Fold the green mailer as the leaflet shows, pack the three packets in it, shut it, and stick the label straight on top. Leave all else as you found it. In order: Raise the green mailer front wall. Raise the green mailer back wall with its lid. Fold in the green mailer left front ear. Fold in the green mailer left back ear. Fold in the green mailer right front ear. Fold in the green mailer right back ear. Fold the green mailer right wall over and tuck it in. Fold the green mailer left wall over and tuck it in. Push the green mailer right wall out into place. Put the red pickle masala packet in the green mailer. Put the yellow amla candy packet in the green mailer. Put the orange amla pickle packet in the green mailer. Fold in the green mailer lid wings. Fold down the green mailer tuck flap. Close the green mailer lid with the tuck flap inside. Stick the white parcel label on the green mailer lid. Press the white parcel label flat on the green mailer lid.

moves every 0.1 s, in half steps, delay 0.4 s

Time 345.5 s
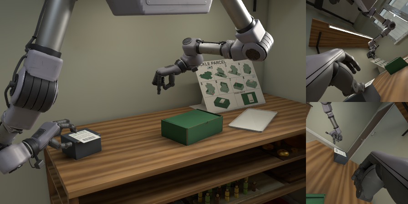C515 R507577584464593490411462475000t521544580i520547624m505544574r489540566l473537559e598525539 L427598506552547572472588462032t515477624i523430625m505430625r489460566l473463560e431537430

L507518511
L509518511
L507514509
hold
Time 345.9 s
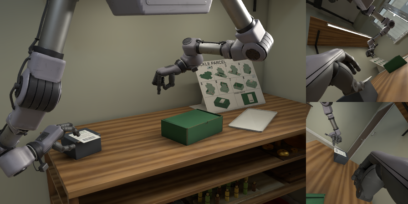C515 R507577584464593490411462475000t521544580i520547624m505544574r489540566l473537559e598525539 L429602509552547572472588462030t515476624i523430625m505430625r489460566l473462560e432539436

hold
L500500500
hold
hold
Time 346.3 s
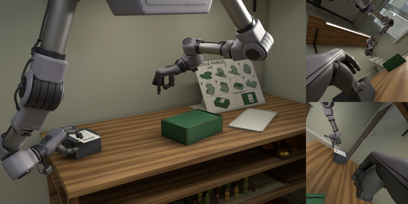C515 R507577584464593490411462475000t521544580i520547624m505544574r489540566l473537559e598525539 L431605510552547572472588462031t515476624i523430625m505430625r489460566l473462560e432540440

L514502521
L528504538498500500500
L532504545
L528504536
L519502528500498500500
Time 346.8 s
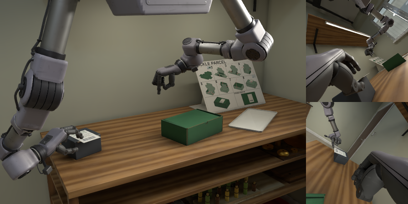C515 R507577584463593490411462475000t521544580i520547624m505544574r489540566l473537559e598525539 L431605512552547572472588462031t515476624i523430625m505430625r489460566l473462560e432540440

L516500523
L509500513
hold
hold
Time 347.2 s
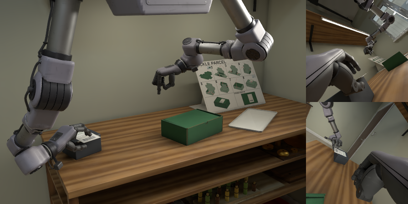C515 R507577584464593490411462475000t521544580i520547624m505544574r489540566l473537559e598525539 L437606520551547572472588461031t515476624i523430625m505430625r489460566l473462560e437542444

hold
hold
hold
L502500500
